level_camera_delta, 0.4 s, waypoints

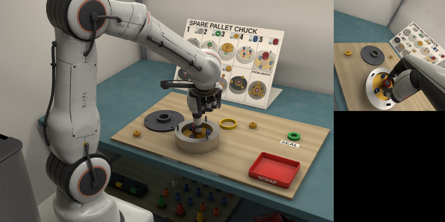R 62 695 1148, 0 100 0, 5 0 100, 11, tips 21 43 176, 22 89 178, 9 62 92, -14 58 81, -31 58 74. Base. Camera 776, -3 49 87, 100 6 0

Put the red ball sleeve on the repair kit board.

R499497500500500500489t501509498i501491498m500502497r500502499l500500499
